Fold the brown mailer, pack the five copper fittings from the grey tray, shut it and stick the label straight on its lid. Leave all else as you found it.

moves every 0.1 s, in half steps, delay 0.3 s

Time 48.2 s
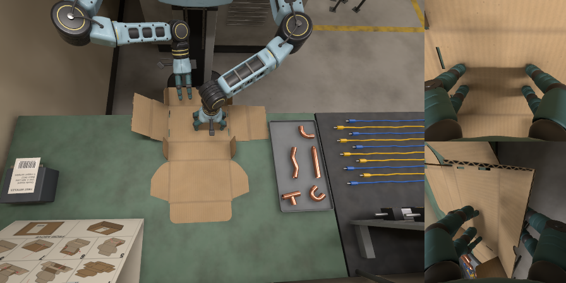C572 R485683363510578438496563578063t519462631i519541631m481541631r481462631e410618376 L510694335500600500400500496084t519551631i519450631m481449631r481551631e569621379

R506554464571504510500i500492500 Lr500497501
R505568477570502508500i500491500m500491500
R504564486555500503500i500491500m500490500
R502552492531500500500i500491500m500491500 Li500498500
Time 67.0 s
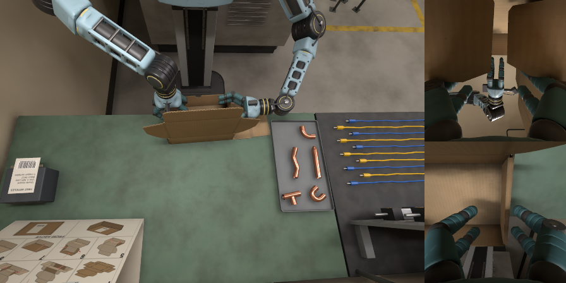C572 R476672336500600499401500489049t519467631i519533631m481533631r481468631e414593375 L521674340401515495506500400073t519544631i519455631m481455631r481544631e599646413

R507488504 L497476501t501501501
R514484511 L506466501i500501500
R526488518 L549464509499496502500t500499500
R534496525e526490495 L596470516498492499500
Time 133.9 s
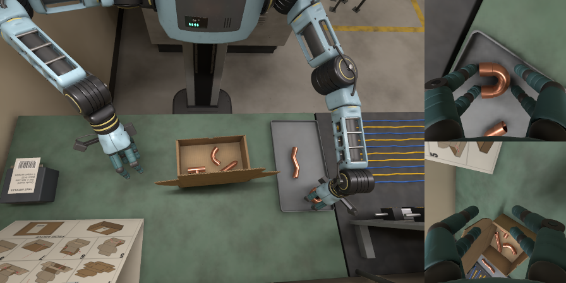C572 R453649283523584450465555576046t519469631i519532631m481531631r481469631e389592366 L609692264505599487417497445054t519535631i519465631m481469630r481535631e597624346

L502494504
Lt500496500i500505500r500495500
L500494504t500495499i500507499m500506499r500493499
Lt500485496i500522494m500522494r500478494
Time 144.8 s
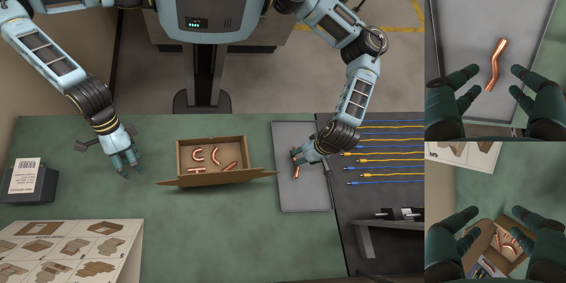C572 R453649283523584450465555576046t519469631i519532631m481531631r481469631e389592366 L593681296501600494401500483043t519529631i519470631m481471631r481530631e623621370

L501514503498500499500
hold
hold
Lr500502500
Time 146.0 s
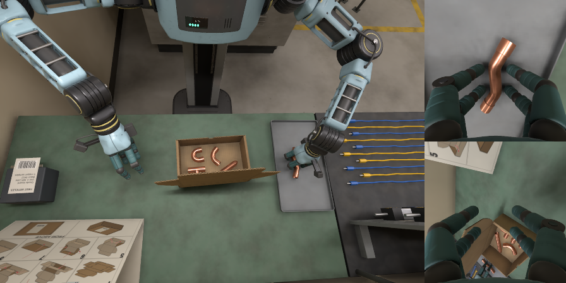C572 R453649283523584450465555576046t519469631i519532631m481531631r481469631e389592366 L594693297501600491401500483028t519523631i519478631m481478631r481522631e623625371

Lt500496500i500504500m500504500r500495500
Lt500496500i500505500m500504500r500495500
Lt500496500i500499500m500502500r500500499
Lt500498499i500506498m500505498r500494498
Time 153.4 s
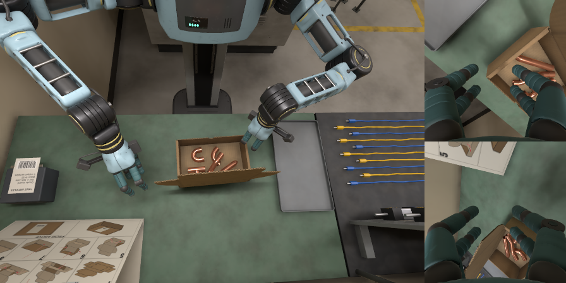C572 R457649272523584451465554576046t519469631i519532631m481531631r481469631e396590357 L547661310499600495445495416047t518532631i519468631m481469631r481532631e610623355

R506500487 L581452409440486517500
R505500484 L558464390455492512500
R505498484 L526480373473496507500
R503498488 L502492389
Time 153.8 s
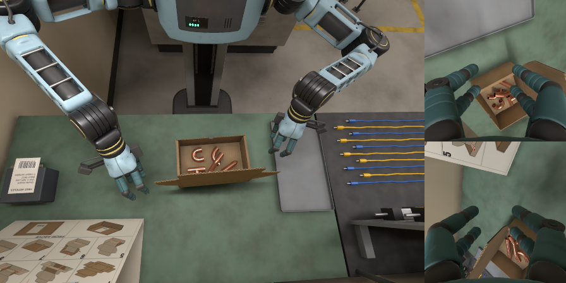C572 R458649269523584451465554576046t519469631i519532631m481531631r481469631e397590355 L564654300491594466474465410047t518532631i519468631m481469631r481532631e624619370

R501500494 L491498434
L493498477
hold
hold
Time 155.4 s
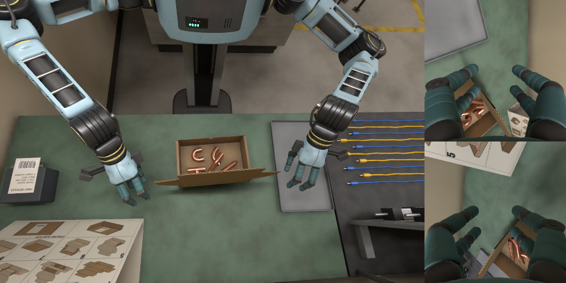C572 R459649265523584450465555576047t519469631i519532631m481531631r481469631e400590352 L570649275487584447480446419048t518532631i519468631m481468631r481532631e620621366

R538492491497490501500 L464492485497510501500
R535490507497492501500 L464490501497508501500
R525492517498498499500e512490496 L474492512498502499500
R512498526500504500500 L482498522501496498500
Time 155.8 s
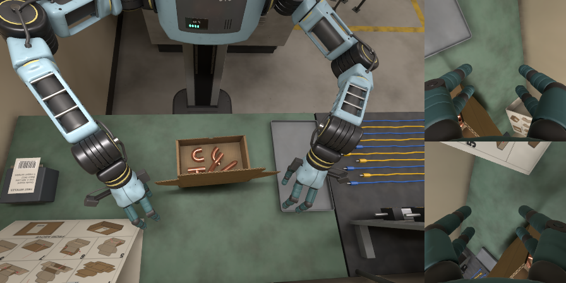C572 R466648253527584454458554573067t519458631i519541631m481541631r481459631e409591344 L565648263483584449473446420066t518541631i519459631m481458631r481541631e612621356

R508502537502508501500 L485502536503492499500
R507502551503512502500 L484502546504488500500
R509504559508516498500 L478504555505484503500
R511508563510520492500 L475510557506480509500
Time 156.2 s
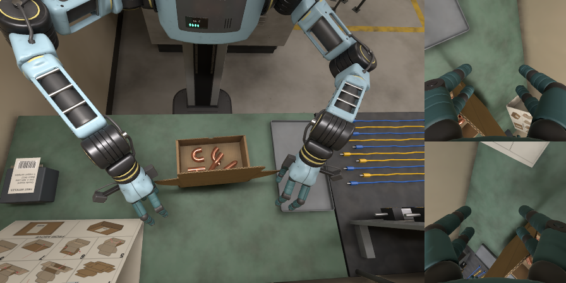C572 R470647257527584453458554573067t519458631i519542631m481542631r481458631e411590344 L561647265483584449472446421067t518542631i519458631m481458631r481541631e611621355

R516514559512520484500 L471516555510480518500m500501501
R522516553514518478500 L469516547510482525500
R518512536511512481500 L479512531506488520500m500501500
Rm500500501 L488506516
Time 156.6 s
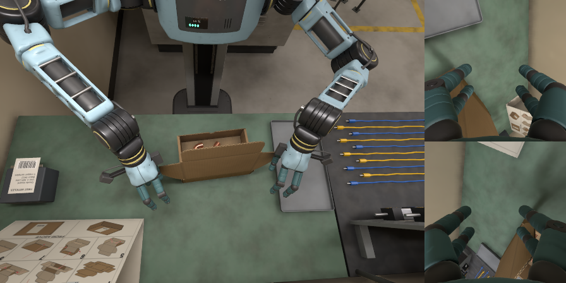C572 R472648267524585454467552579067t519458631i519542631m481542631r481458631e407587347 L557648275485585450482448417067t518542631i519458631m481458631r481541631e613622358

hold
hold
Lm500499500
Rm500500499
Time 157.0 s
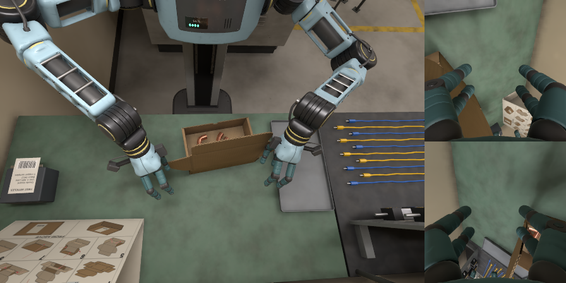C572 R475650272530585457477550583067t519458631i519542631m481542631r481458631e404588349 L553650279479585452493450414067t518542631i519458631m481459631r481541631e615624360

hold
R501498503 L500496504
R501498505 L501496505
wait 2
R501498503 Lm500499500
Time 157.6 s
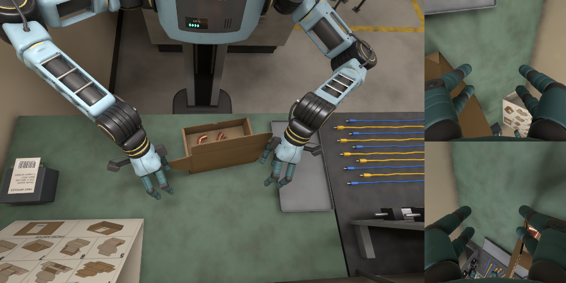C572 R475650272530585457477550584067t519458631i519542631m481542631r481458631e404588349 L553650279479585452493450414067t518542631i519458631m481459631r481541631e615624360

hold
Rm500501501
R496498502 L524498503t501487501i500512500m500512500r500488500
R488498500 L566498500
R482498499 L604500507t500488500i500512500m500512500r500488500
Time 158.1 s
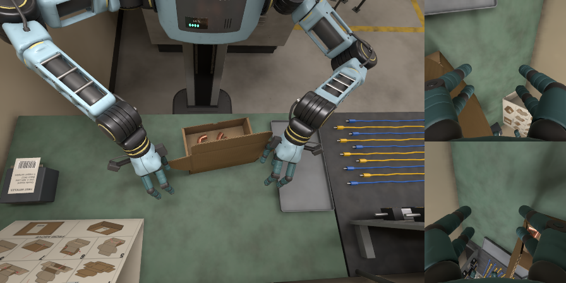C572 R475650272530585457477550584067t519458631i519542631m481542631r481458631e404588349 L553650280479585452493450414067t518542631i519458631m481458631r481541631e615624360

R478498498 L622500518i500512500m500512500r500489500
R478500498 L623500533500502500500t500494500i500505500m500505500r500495500
R476500497 L618500544499506497500t500495500i500505500m500506500r500495500
R476500497 L592502561497522489500t500495499i500507498m500507498r500493498
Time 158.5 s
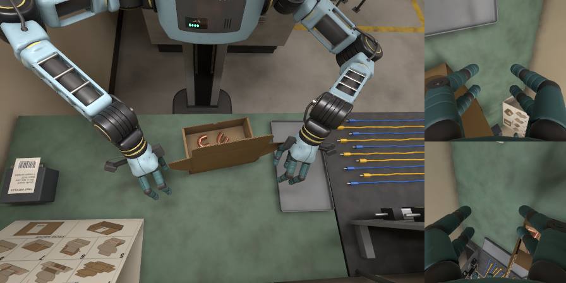C572 R473650272530585457477550584067t519458631i519542631m481543632r481458631e403589349 L566650280479585452493450414043t519529631i519470631m481469631r481530631e619623365

R476500497m500499499 L548508583494546475500t500486496i500522493m500522493r500478493
R475500499 L506512602491566464500t500495499i500508498m500508498r500492498
R473498498 L478516609492578460500t500502501i500496501m500496501r500504501
R475498499 L466516610492580460500
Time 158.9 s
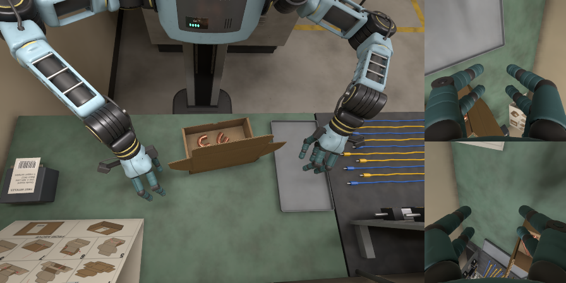C572 R469650271530585457477550584067t519458631i519542631m481543632r481458631e401590351 L585651288478585452484449416029t518523631i519477631m481478631r481523631e629618381

R476498497 L463518611492582460500
R477500495 L461518610493582461500
R477498495 L455520608500584462500
R478498494499498502500 L437524593512576465500
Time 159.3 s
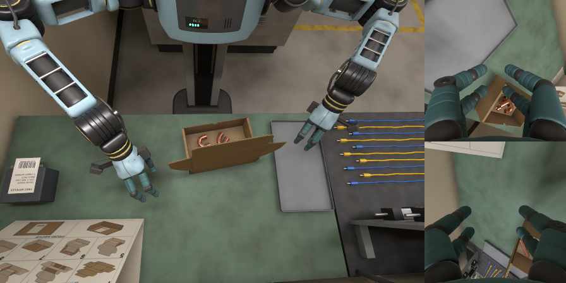C572 R464650270530585457477550584067t519458631i519542631m481541631r481458631e400591352 L583653308479587456437454438026t518522631i519479630m481479630r481521630e633609396

R479498492498498503500e499496502 L413534566525558466500
R482498487495496504500 L393540533525532463500
R485498482494496506500 L381542507513508459500e431640310
R488498481494494506500 L382544494495494462500
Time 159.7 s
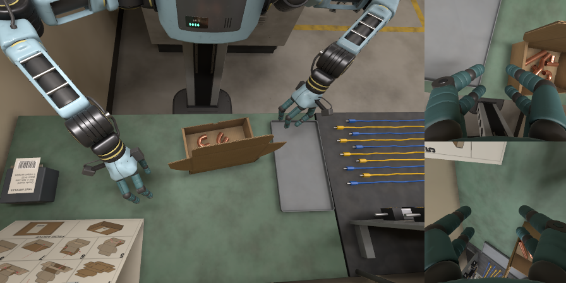C572 R460650269530585457476550583067t519458631i519542631m481541631r481458631e398592353 L574658326481593468407473477029t518523631i519477631m481477631r481523631e634603403

R490496482493494507500 L392546488478490470500
R493496484492494509500 L419550491475494483500
R499494483492494509500 L456554492
R501494482492492509500 L485558491
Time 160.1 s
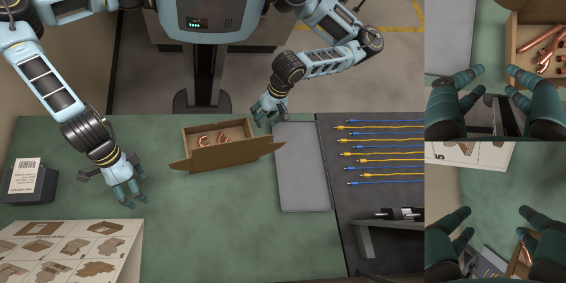C572 R458650266528585456472552581067t519458631i519542631m481542631r481458631e399591353 L555666327501597475402496482030t518523631i519477631m481477631r481523631e625625375

R504496479492492509500 L498560487
R501498482493494507500 L501548491
L500528496
hold
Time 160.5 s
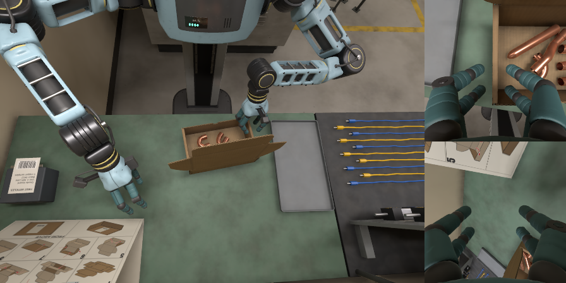C572 R457649262525584453465554577067t519458631i519542631m481542631r481458631e400591351 L547677325507594467402500480030t518523631i519477631m481477631r481523631e615634366

hold
hold
hold
Lt500495500i500504500m500504500r500496500
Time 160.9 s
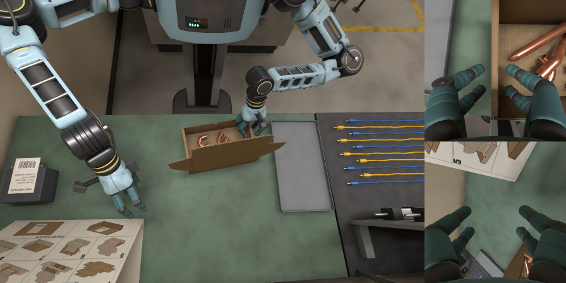C572 R457649260524584451463554575067t519458631i519542631m481542631r481458631e402591350 L547682324507594466402500480030t518523631i519477631m481477631r481523631e615636368

hold
L499498502t500495500m500504500r500496500
Lt500495500i500504500m500504500r500496500
Lt500495500i500504500m500504500r500496500
Lt500495500i500504500m500504500r500496500
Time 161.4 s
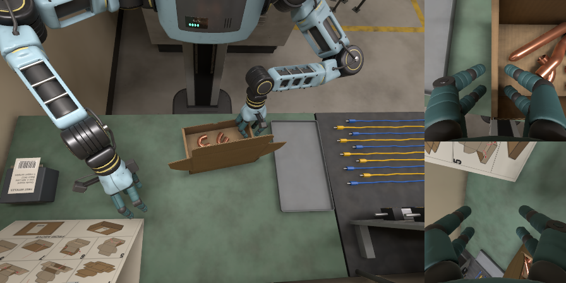C572 R457649260524584451463554575067t519458631i519542631m481542631r481458631e402591350 L547682324507594466402500480024t518519631i519479631m481479631r481521631e615636368

Lt500495500i500504500m500504500r500496500
Lt500495500i500504500m500504500r500496500
Lt500495500i500504500m500504500r500496500
Lt500497500i500504500m500504500r500496500
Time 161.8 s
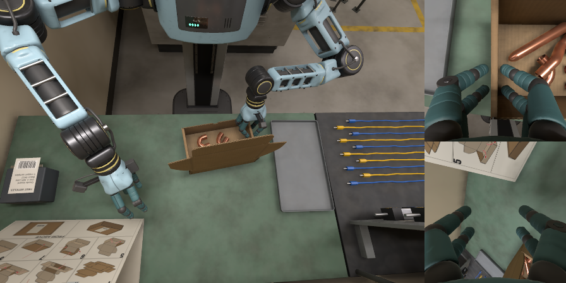C572 R457649260524584451463554575067t519458631i519542631m481542631r481458631e402591350 L547681324507594466402500480014t518514631i519483631m481483631r481517631e615636368

Lt500500499i500499500m500499500r500496500
Lt500501499m500499500r500496500
Lr500496501
Lt500490496i500514495m500514495r500489495
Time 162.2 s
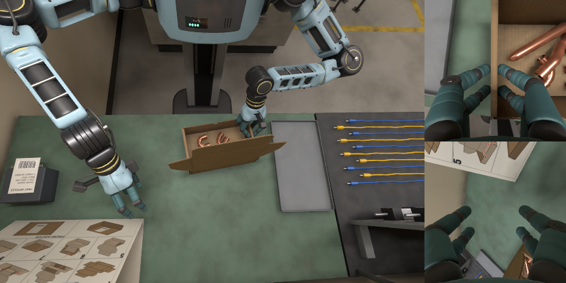C572 R457649260524584451463554575067t519458631i519542631m481542631r481458631e402591350 L547681324507594466402500480007t518510632i519487631m481487631r481512631e615636368

Lt500481491i500527486m500528486r500476486
Lt500475486i500536478m500536477r500467476
Li500534478
hold
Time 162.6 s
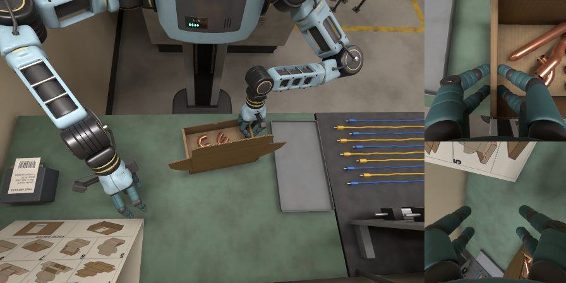C572 R457649260524584451463554575067t519458631i519542631m481542631r481458631e402591350 L547681324507594466402500480005t518509630i519488630m481488631r481509631e615636368

hold
Lr500469478
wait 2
L497498493500502500500
L492498474500506500500
L487498459500510500500
L485498451500512500500
L485498451500512500500
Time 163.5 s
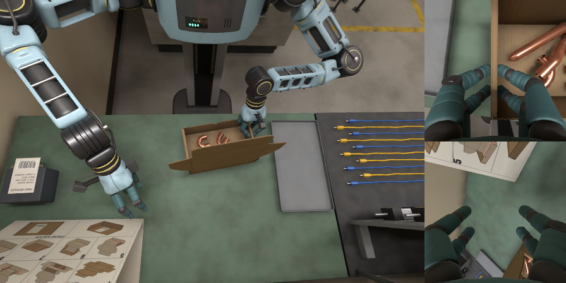C572 R457649260524584451463554575067t519458631i519542631m481542631r481458631e402591350 L547682323506594466402500481003t518508630i519489630m481489631r481508630e615636367

L485498451500512500500
L485498451500512500500
L485498451499512502500
L489498460499510502500
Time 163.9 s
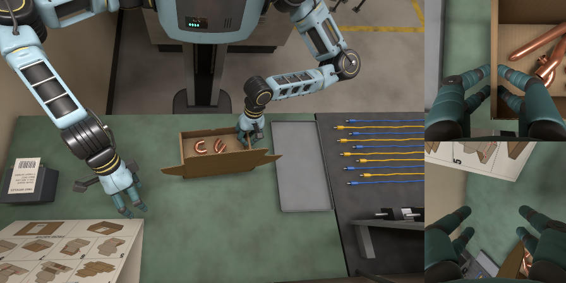C572 R457649260524584451463554575067t519458631i519542631m481542631r481458631e402591350 L544682314504594466401500488003t518508630i519489630m481489631r481508630e612636364

L495498478
hold
hold
hold
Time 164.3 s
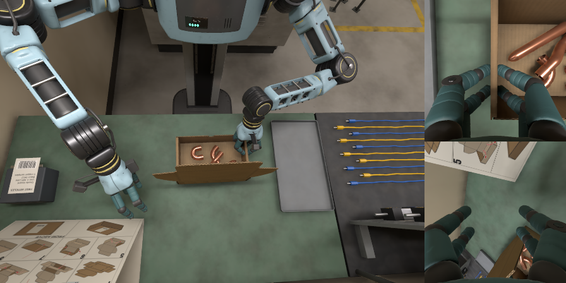C572 R457649260524584451463554575067t519458631i519542631m481542631r481458631e402591350 L542682306502594466400500495003t518508630i519489630m481489631r481508630e609636360

R521500504500498500500
R540500503500494500500
R552502506
R549502511500496500500
R537502525500500500500
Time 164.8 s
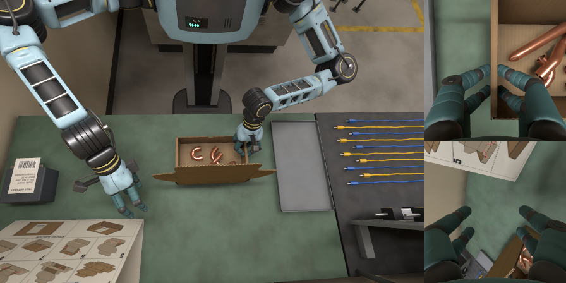C572 R458649260524584451462554575067t519458631i519542631m481542631r481458631e402591350 L541682305502594466400500495003t518508630i519489630m481489631r481508630e608636359

R521502539502504501500e500486504
R513502555504512500500e493480512
R516504566508520498500
R528504566514524485500
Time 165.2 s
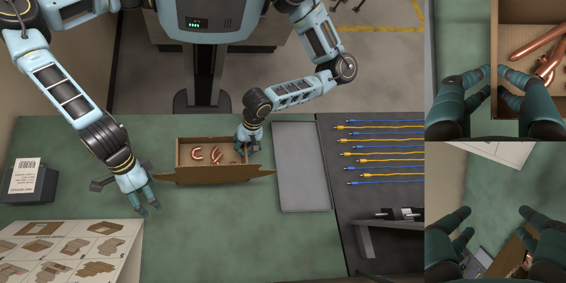C572 R466650262525584452461554574067t519458631i519542631m481542631r481458631e405590347 L541682305501594466400500495003t518508630i519489630m481489631r481508630e608636359

R537504558516524474500m500500501
R529504537512516477500
hold
hold
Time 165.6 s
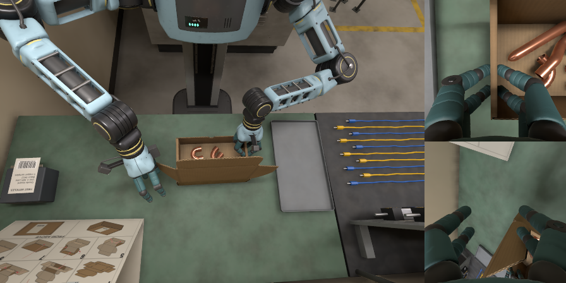C572 R469651272523585453469552580067t519458631i519542631m481542631r481458631e403587350 L542682305502594466400500495003t518508630i519488630m481489631r481508630e608635360

Rm500499500
Li500534477m500534477r500470479
R502498504503500499500t500505500i500495500m500496500r500505500
R506498501517498492500
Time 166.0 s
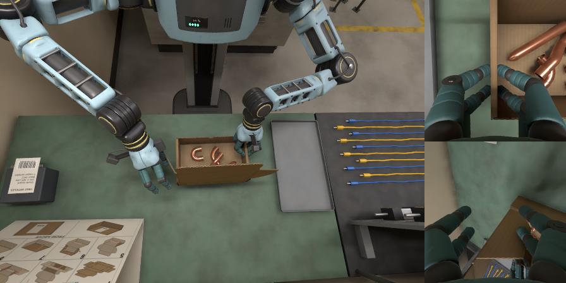C572 R473651276528585456480550584067t519458631i519542631m481543631r481458631e402588351 L542682305502594466400500495003t518508630i519489630m481489631r481508630e608635359

R510498499529492483500t500505500i500495500m500496500r500505500
R514498497541490476500t500505500i500495500m500496500r500505500
R514498497543488472500t500505500i500495500m500496500r500505500
R514500499544490470500t500505500i500495500m500495500r500505500
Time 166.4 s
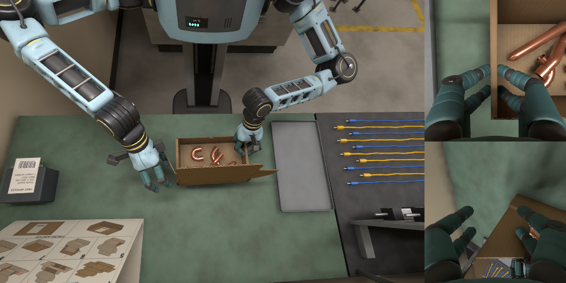C572 R473652276531587461481546587060t519462631i519538631m481541631r481462631e402588350 L542682305502594466400500495003t518508630i519489630m481489631r481508630e608635359

R515502502543492472500t500505500i500495500m500495500r500505500
R516506505543494472500t500505500i500495500m500495500r500505500
R517508506540494473500t500505500i500495500m500495500r500505500
R524506507528494477500t500505500i500495500m500495500r500505500
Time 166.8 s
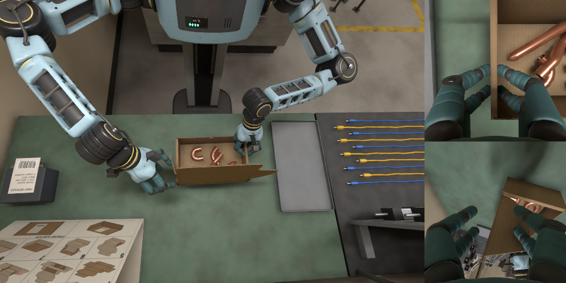C572 R476652276547587488480524595049t519468631i519533631m481536631r481467631e406594346 L542682305502594466400500495003t518508630i519489630m481489631r481508630e608635359

R530502509516496482500t500505500i500495500m500495500r500505500
R535500512507498485500t500505500i500495500m500494500r500505500
R535500512504498486500t500505500i500495500m500494500r500505500
R530500509502500485500t500505500i500495500m500494500r500505500
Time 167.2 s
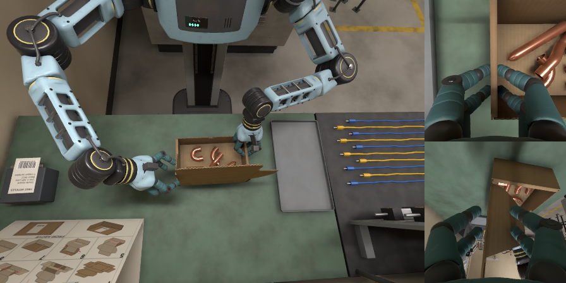C572 R480653277560579508478506597038t519473631i519528631m481532632r481472631e411600341 L541682305502594466400500495003t518508630i519489630m481489630r481508630e608635359

R525500501502502485500t500505500i500495500m500499500r500501500
R520502498503506483500t500505500i500495500r500499500
R518502497503506483500t500505500i500495500r500499500
R515502498501506487500t500501500i500495500
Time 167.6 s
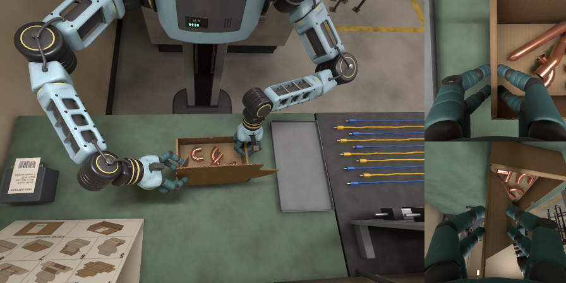C572 R486653278567573511478506597026t519479631i519522631m481526632r481476631e413603340 L542682305502594466400500495003t518508630i519489630m481489630r481508630e608635359

R512502500501506491500t500499500i500495500
R509500501499506495500i500495500
R507500500499506495500i500495500
Ri500495500
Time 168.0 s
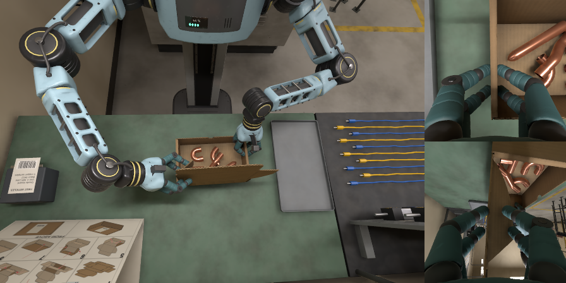C572 R489653277574566510481506598017t519483631i519517631m481528632r481476631e413606339 L542682305502594466400500495003t518508630i519489630m481489630r481508630e608635359

Ri500495500
Rt500507497i500491496m500489497r500510497
Rt500520491i500474485m500469488r500530487
Rt500530483i500461470m500455475r500543474
